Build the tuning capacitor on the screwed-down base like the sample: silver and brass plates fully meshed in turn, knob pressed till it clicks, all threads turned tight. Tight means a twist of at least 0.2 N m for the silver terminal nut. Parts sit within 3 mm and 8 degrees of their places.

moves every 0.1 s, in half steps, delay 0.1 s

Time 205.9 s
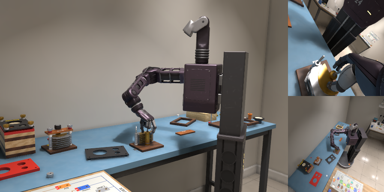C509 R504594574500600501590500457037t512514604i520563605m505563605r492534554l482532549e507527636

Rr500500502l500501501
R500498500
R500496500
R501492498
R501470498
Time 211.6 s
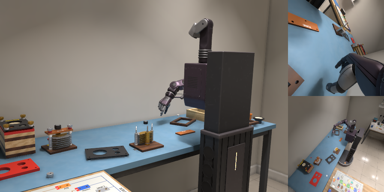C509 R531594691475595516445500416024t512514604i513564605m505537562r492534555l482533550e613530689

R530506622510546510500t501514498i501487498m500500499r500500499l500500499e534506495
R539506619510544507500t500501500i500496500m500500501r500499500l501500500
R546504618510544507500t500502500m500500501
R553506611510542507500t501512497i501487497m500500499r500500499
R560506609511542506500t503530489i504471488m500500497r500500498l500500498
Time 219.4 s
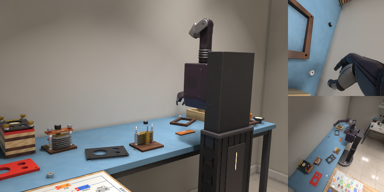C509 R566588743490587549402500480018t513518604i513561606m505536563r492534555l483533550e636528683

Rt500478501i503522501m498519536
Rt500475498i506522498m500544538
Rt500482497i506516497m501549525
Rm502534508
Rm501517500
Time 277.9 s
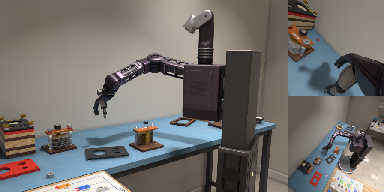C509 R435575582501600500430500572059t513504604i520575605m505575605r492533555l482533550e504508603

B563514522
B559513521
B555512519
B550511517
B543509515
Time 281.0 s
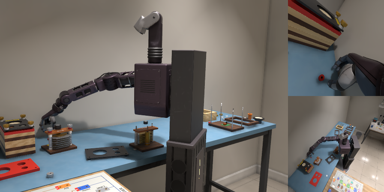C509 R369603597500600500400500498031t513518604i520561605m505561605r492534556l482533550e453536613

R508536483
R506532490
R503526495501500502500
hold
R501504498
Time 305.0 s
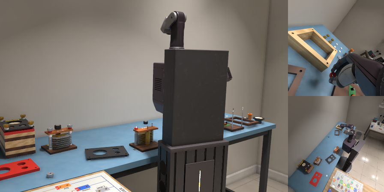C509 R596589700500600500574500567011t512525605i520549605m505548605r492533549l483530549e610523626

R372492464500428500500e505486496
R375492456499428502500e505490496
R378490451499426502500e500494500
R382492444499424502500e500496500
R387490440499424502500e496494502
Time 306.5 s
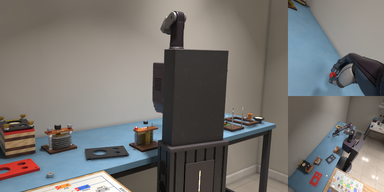C509 R518582649500600500407500536011t512525605i520549605m505548605r492533549l483530549e600513630

R454492406497424501500e461488514
R460490405497424501500
R465492404498424499500
R471492405500426500500
R479492405497426501500
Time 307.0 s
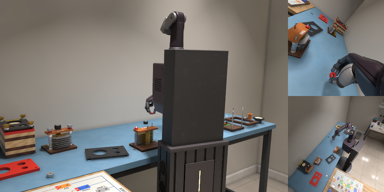C509 R508580625501600501405501469011t512525605i520549605m505548605r492533549l483530549e590513634

R487492407497426501500e454516514
R493492409498424499500e445512513
R497492409500424500500e443512512
R505492412500424500500e444514510
R508494418498428499500e441510508
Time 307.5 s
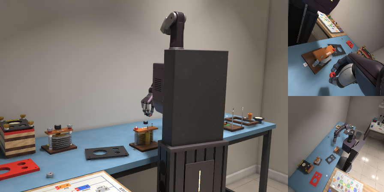C509 R506578601500600501446501416011t512525605i520549605m505548605r492533549l483530549e576517637

R511498429498436499500e443508505
R510504445500450500500e454508502
R509512463500466500500
R505518480500482500500
R502514492
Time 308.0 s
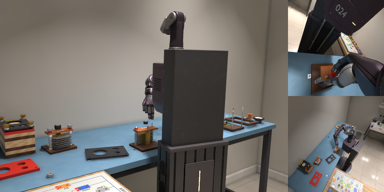C509 R509579586500600501489501401011t512525605i520549605m505548605r492533549l483530549e565519638

hold
hold
hold
R497510498499500497500
R498518499
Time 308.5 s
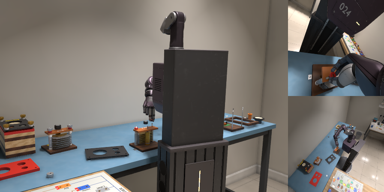C509 R509581586501600500491500400011t512525605i520549605m505548605r492533549l483530549e565520638

R498520499
R498520499501500498500
R499522497
R499524497
R498516499
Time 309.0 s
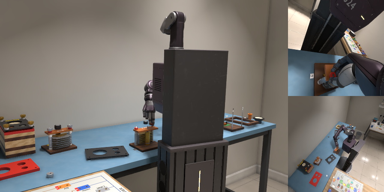C509 R509586586502600500491500400011t512525605i520549605m505548605r492533549l483530549e564523638

hold
hold
hold
hold
hold
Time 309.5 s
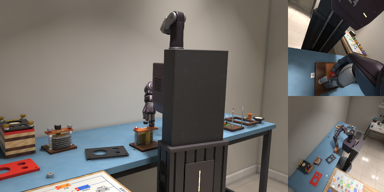C509 R509588586502600500491500400011t512525605i520549605m505548605r492533549l483530549e564525638

Rt500505499i499497499m500498499
Rt500499500i500499500m500499500
R499502497t500498500i500502500m500502500
Rt500496500i500504500m500504500
Rt500491499i500512500m500512500r500500501l500501500
Rt501493499i500514500r500500502
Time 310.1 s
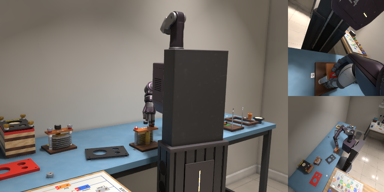C509 R509588586502600500491500400020t512520605i520552605m505553605r492533550l483530549e564525638

R497500498t501497500i500514500m501510501r500501504
Rt501500500i500510500m501506501l500501500
Ri500504500m501505501
Rt500501500i500498501r499500502
Ri500495501l500501500
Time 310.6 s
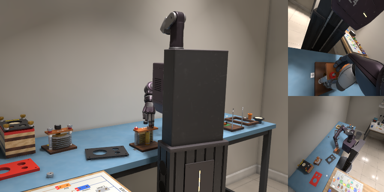C509 R509588586502600500491500400034t513517605i520566605m505562605r492534554l483531549e563525638

Rr500500502
R499500497i500496500
R498498499i500497499r500500501l500501501
R498486499m500501500
R498464499m500499500e504468500
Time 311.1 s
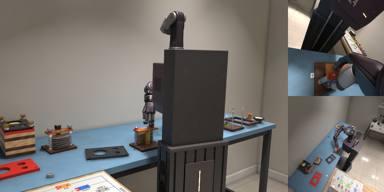C509 R509587586502600500491500400032t513517605i520560605m506564606r492534555l482533550e564524638

R499448497i500501500m500497500
R499444497
R499456497
hold
hold
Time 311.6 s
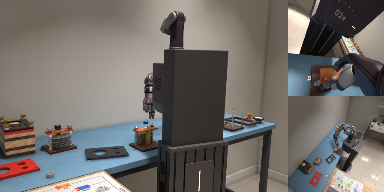C509 R509576586502600500491501400031t513517605i520561605m506561606r492534556l482533550e565517638

hold
hold
B500499501
B500494507
B500484518
B501472532
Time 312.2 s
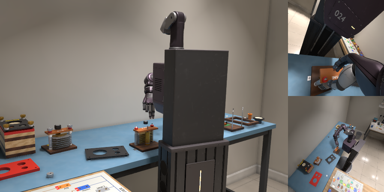C509 R510576586502600500493501400031t513517605i520561605m506561606r492534556l482533550e565517640

B502460545
B502451555
B503445562
B504442566
B504439569
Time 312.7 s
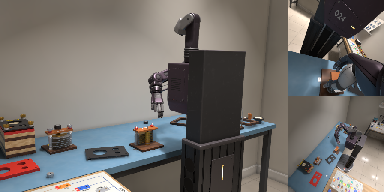C509 R522576592502600501513501401031t513517605i520561605m506561606r492534556l482533550e565517655

B504440568
B503445563
B503451557
B502458549
B502467537
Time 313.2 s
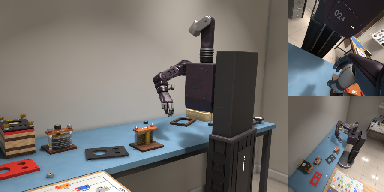C509 R533576601502600501535500406031t513517605i520561605m506561606r492534556l482533550e560517672

B501479523
B500491510
hold
R499498494
hold
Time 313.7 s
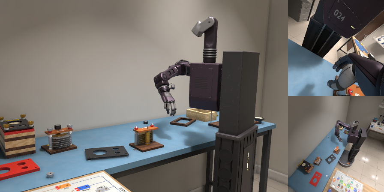C509 R534576603502600501539501408031t513517605i520561605m506561606r492534556l482533550e559517675

hold
hold
hold
hold
R477506513500514500500t500496500i500505500m500504500
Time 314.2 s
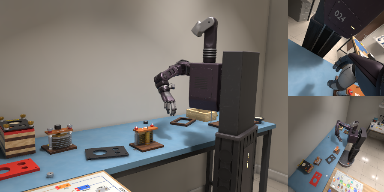C509 R534576603502600501539500408031t513517605i520561605m506561606r492534556l482533550e559517675

R454514532500530500500t500494500i500507500m500507500
R431522556500546500500m500506500
R416526574501556502500e527514514
R413530590501560502500e530514515
R419530600501562502500e529512513
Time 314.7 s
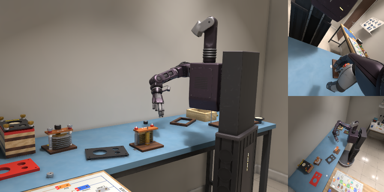C509 R517581619502600500499500400043t512512605i520568605m506568606r492534556l482533550e565521679

R427528609501560502500e531514514
R436526613501558502500e525516511
R445526617501558502500e525516511
R454526621502556503500
R464524625504554502500
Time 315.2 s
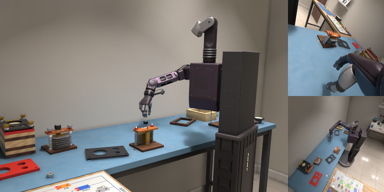C509 R501589650501600499449500414044t512511605i520568605m506568606r492534556l482533550e572526682

R473524629503554501500
R482524628501552502500e516518504
R490522626501550502500e511516503
R497522619503546501500e507514500
R503520600503538501500
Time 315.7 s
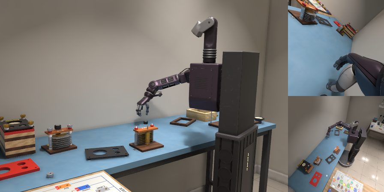C509 R497595683501600499416500445044t512511605i520568605m506568606r492534556l482533550e575531683

R503520570503526501500
R502520540503516501500
R500512516
R499504503
hold
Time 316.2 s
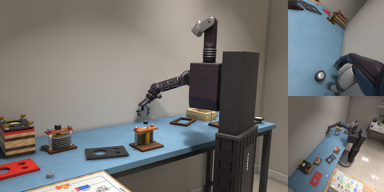C509 R497600694500600500410500457044t512511605i520568605m506568606r492534556l482533550e575534682

hold
R501498497500502500500
hold
R505506493
R513520483
R517532478
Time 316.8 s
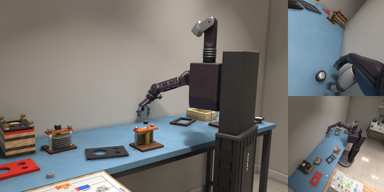C509 R498602693500600500409500458044t512511605i520568605m506568606r492534556l482533550e576535683

R516536479
R510534485
R506530490
R501520495
hold
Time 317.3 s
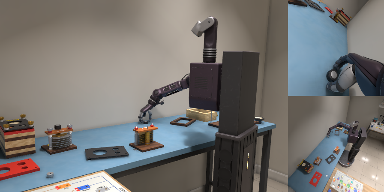C509 R501610690500600500409500458044t512511605i520568605m506568606r492534556l482533550e578539682

hold
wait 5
Rt500507500i500495501m500494500
hold
Ri500495500m500494500
Rt500505500i500493500m500494500
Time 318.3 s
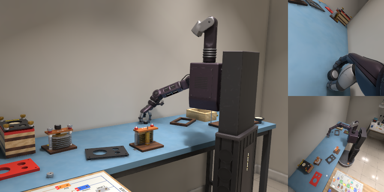C509 R501610690500600500409500458034t513517605i520564606m506563606r492534556l482533550e578539682

Rt500505500i500493500m500494500
Rt500505500i500494500m500494500
Rt500500499i500493499m500499499
Rt501509498m499496498
Rt502525492i499489496m499489495r500500498l500500498
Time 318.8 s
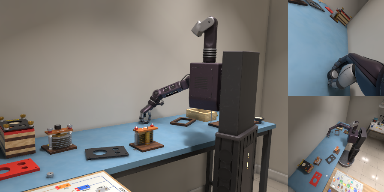C509 R501610690500600500409500458026t512519605i520556606m506558606r492534556l482533550e578539682

Rt504538484i498483494m499483493
Rt505539481i497481492m499482492r500500497
Ri497480492m499481492l501500498
Ri496480492r500500498
Rr500500498l501501498
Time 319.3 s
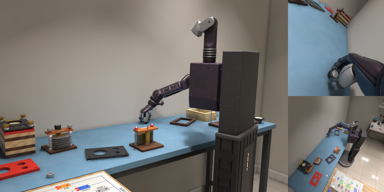C509 R501610690500600500409500458021t512523604i521556605m503556605r492534553l482533548e578539682

Rr500500498l500500498
Ri497479492m502481491l502497502
Rt504537481l502498502
Rl502498503
Rl502498503
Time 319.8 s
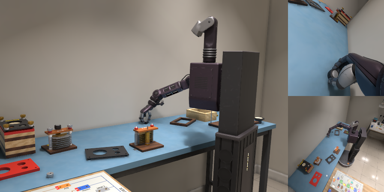C509 R501610690500600500409500458022t514522604i519556605m505556605r492534551l484531548e578539682

Ri499481493m499484493
hold
hold
hold
hold
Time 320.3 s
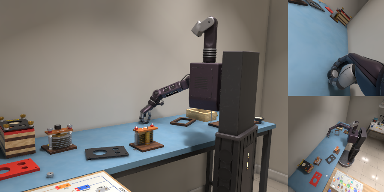C509 R501610690500600500409500458021t512523604i522556605m506557605r492534551l485529550e578539682

hold
R501484497
R499472494500498500500e505478504
R491464480500494500500e498474504
R480464458500488500500e487474501
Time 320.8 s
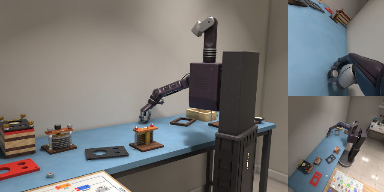C509 R501607689500600500410500457021t512523604i522556605m506558606r492534551l485529550e578536683

R467466427500480500500
R457470398500472500500
R457470382500466500500
R461470377500464500500e448480482
R469470375500464500500e449474479
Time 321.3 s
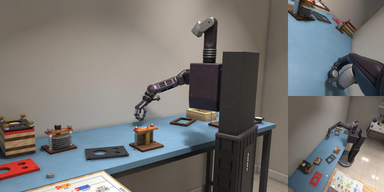C509 R491598666500600500422500437021t512523604i522556605m506558606r492534551l485529550e568530680

R476470371500464500500
R483470371500464500500
R489468370498462501500
R499470371498464501500e450480469
R506470370500462500500e449476465
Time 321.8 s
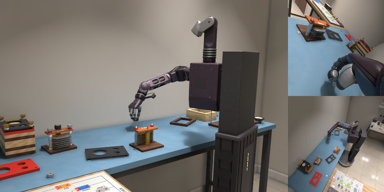C509 R486591633500600500447500415021t512523604i522556605m506558606r492534551l485529550e555525673

R514468369500462500500e450478462
R523468371499462498500e450480457
R531468374499462498500
R536468375500460500500
R546466379498458501500e454482448
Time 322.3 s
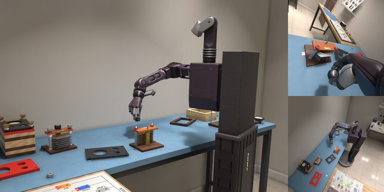C509 R492583600500600501479501402021t512523604i522556605m506558606r492534551l485529550e541520661

R551468385498460501500
R548478403500466500500
R542490425500474500500
R529506453499484498500
R516516477499490498500
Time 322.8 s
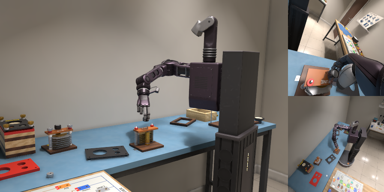C509 R503577575500600501510501400021t512523604i522556605m506558606r492534551l485529550e533517651

R507514492
hold
hold
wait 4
R500502500
hold
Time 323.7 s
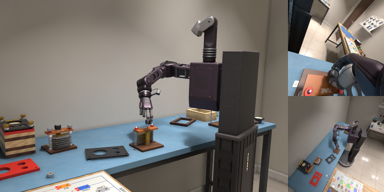C509 R504579573500600500512500401021t512523604i522556605m506558606r492534551l485529550e533519650

hold
hold
R497504499498500501500
R494512501496500500500e502510503
R494516501
R497516499
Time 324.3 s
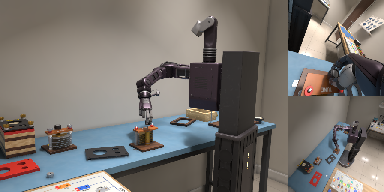C509 R503582574500600498512498401021t512523604i522556605m506558606r492534551l485529550e533521650

R499516498
R501516497
R501510497
hold
hold
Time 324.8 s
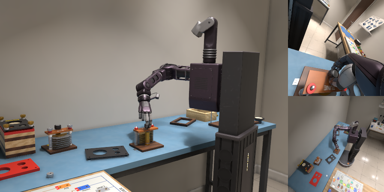C509 R503585574500600498512498401021t512523604i522556605m506557606r492534551l485529550e533523650

hold
R499508498
R499516498
R498520497
R498524497
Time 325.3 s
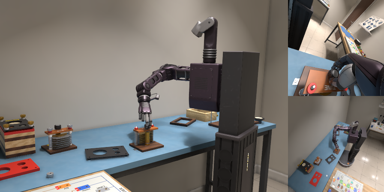C509 R503586574500600498512498401021t512523604i522556605m506557605r492534551l485529550e533524650

R499530498e502532499
R499534498e501540502
R499532498
hold
Rt505531487l500500501
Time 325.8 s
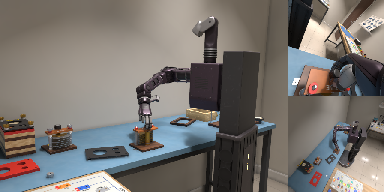C509 R503588574500600498512498401021t511522604i522555605m505556604r492534551l485529550e533528650

hold
hold
R498516501501506497500
R498506501499512498500
R498500501500516500500
R499494498500516500500
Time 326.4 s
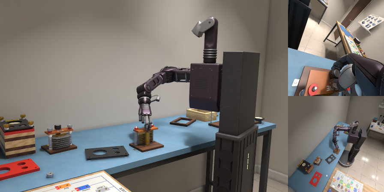C509 R503587574500600497507497400021t510521604i522554605m506556604r492534551l484529551e533526651

R499492498500510500500
hold
R497494499500502500500
hold
Rt505526491i496486495m499487495
